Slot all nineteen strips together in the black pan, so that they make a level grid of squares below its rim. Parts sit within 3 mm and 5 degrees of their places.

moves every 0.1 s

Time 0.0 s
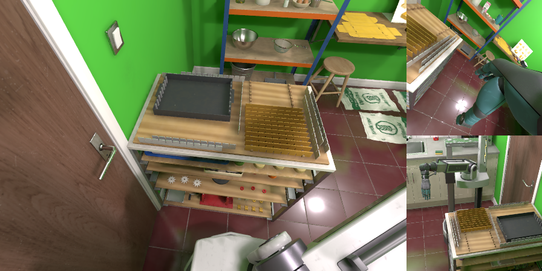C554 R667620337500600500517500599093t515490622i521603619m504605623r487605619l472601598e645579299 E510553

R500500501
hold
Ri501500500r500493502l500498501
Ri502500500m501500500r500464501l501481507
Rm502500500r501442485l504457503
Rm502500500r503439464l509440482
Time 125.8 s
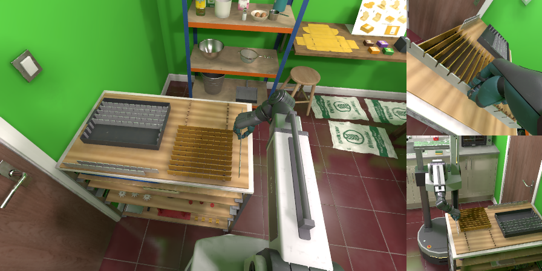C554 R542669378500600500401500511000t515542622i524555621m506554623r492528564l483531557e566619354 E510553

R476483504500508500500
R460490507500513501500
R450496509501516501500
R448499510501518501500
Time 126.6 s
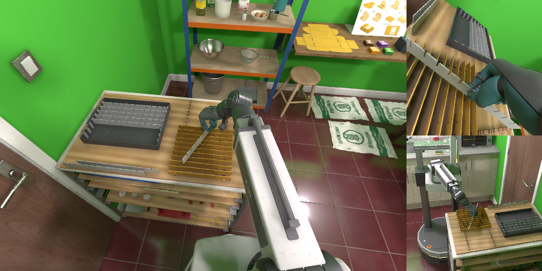C553 R502671383501600501415500553000t515542622i524555621m506554623r492528564l483531557e534621347 E510553

R446499510502518501500
R447499510501518501500
R447500509501517501500
R446500510502517501500
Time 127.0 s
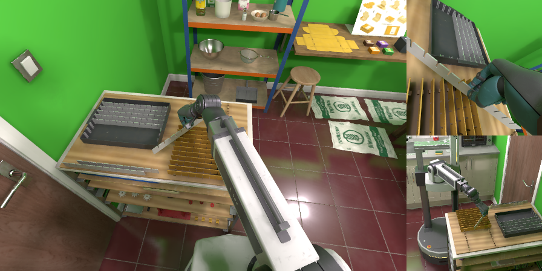C553 R479670387501600502431499572000t515542622i524555621m506554623r492528564l483531557e513621345 E510553

R446500510502518500500
R446500510501518500500
R447500510501518500500
R447499510501517500500
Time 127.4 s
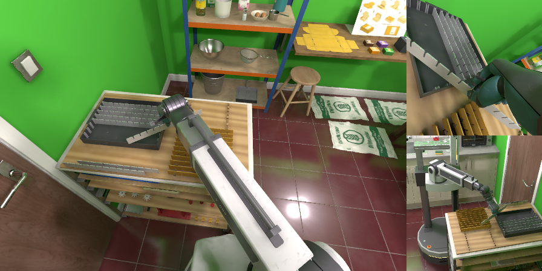C553 R457670391503600503452499588000t515542622i524555621m506554623r492528564l483531557e489621346 E510553

R447499510501517500500m499491495l501500500
R447499510501518500500
R447500510501518500500
R447500510501517500500
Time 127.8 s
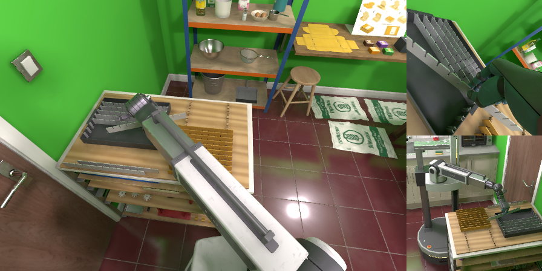C553 R434670395504600503476498597000t515542622i524555621m506554623r492528564l483531556e463621348 E510553

R447500510501517500500
R448499510501517500500
R451500509501517500500
R456502508501515500500
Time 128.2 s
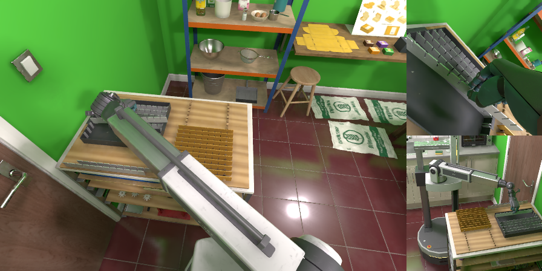C553 R413671399505600503500497600000t515542622i524555621m506554623r492528564l483531556e436621352 E510553

R471507506501510500500
R486511503
R496508501500501501500
hold
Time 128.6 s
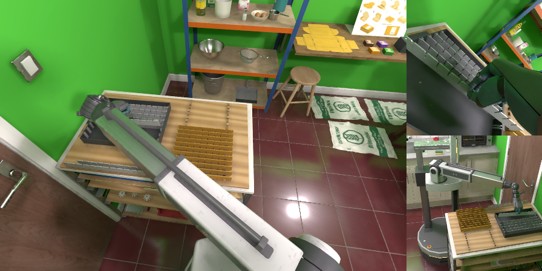C553 R406674399506600504507496600000t515542622i524555621m506554623r492528564l483531556e425625353 E510553

R501500501
hold
hold
R502500501
R502501501499498501500
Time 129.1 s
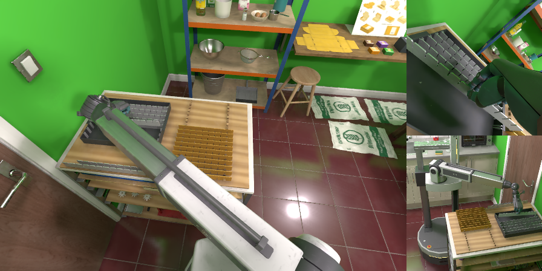C553 R406674400505600504506496600000t515542622i524555621m506554623r492528564l483531556e425625353 E510553

R503501501499498502500
R503501501499498502500
R502503501
R501505501
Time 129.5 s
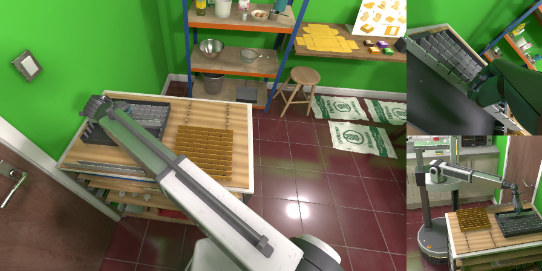C553 R407675400503600503504497600000t515542622i524555621m506554623r492528564l483531556e427626354 E510553

R501505501
R501505500
R501505500
R500505501
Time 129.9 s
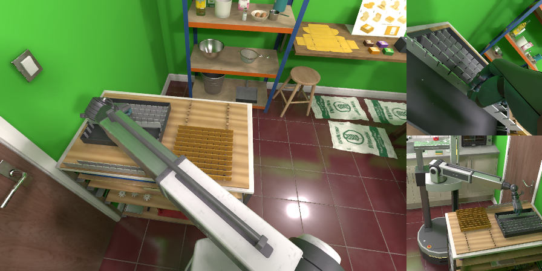C553 R407678399503600503504497600000t515542622i524555621m506554623r492528564l483531556e427628354 E510553

R499503501
R499502501
R500502501500500501500
R501503501500500502500
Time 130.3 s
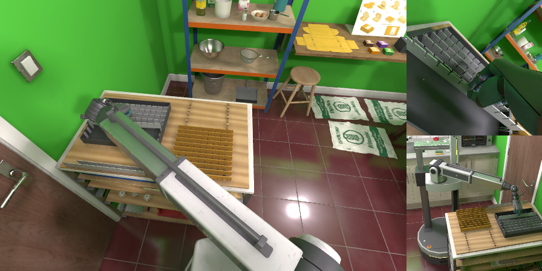C553 R406679400503600503504497600000t515542622i524555621m506554623r492528564l483531556e427629354 E510553

R502503501500500502500
R502504501500500502500
R502504500500500502500
R503505500500500502500
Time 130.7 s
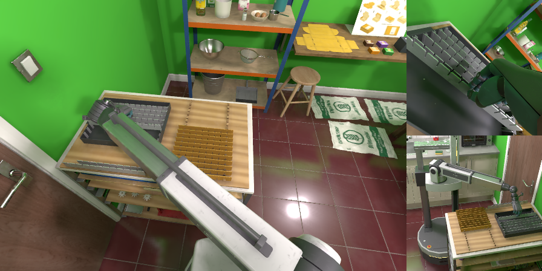C553 R406681400500600503504497600000t515542622i524555621m506554623r492528564l483531556e428631354 E510553

hold
R502501501500500501500
hold
hold
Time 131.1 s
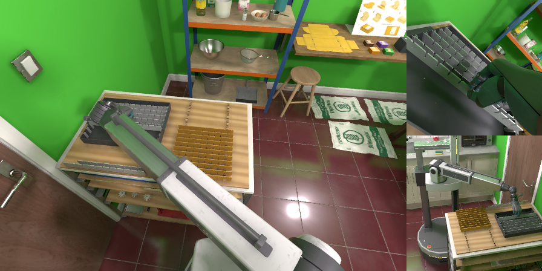C553 R407682400499600503504497600000t515542622i524555621m506554623r492528564l483531556e429632353 E510553

R501505501
R501511501500500501500
R501514501
R502512500t501512495i499496499m499493497l500500501
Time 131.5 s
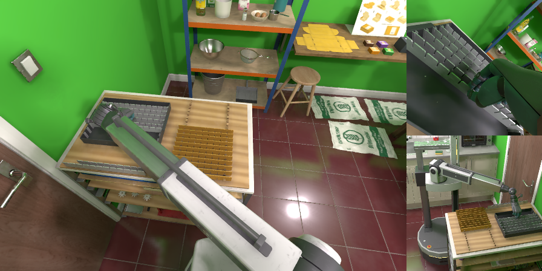C553 R407686400498600503504497600000t515542622i524555621m506554623r492528564l483531556e430635354 E510553

R501507500t500504499i500499500m500498499r500500499l500500501
R501502501t500499500i500501500m500501500r500500501l501500500
Rr500500499l501500500
Rt500499499i500501500r500500499
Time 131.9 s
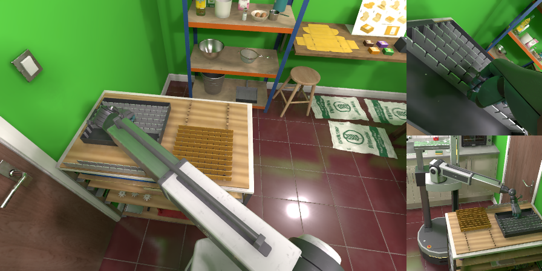C553 R407688400498600503504497600001t515540622i524556622m506555623r492528565l483531556e430637354 E510553

Ri500501500m500501499r500500499
Rt500498500i500503501m500503500
Rt500498500
Ri500501500
Rt500498500r499501506l500499505
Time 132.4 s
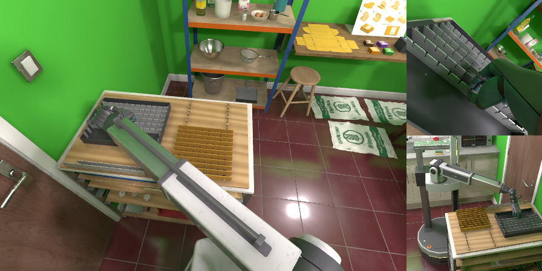C553 R407688400498600503504497600006t515538622i524559622m506558623r492528564l483531556e430637354 E510553

Rt500499500l499500509
Rr499503507l499500507
Rr500502507l500502508
Rr500502506
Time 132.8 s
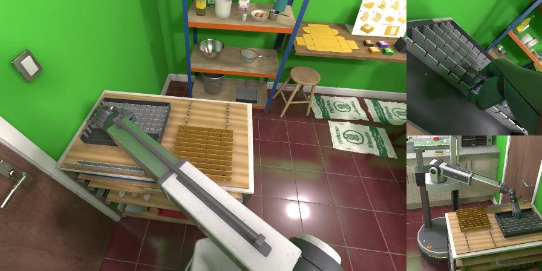C553 R407688400498600503504497600007t515537622i524558622m506558623r491531573l482531564e430637354 E510553

Rl500502505
R501498500t500497500i500503501m500503500r500500502
R501489500l500501502
R501478499t500498500l500500502
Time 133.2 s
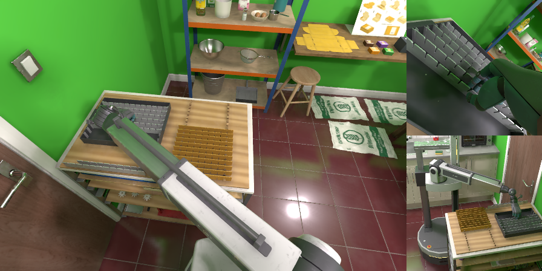C553 R407686399498600503504497600011t515535622i524561623m506560623r492531578l482532569e430635353 E510553

R499469492503500500500
R497467482507501500500
R494478467512501499500
R490490456516502499500
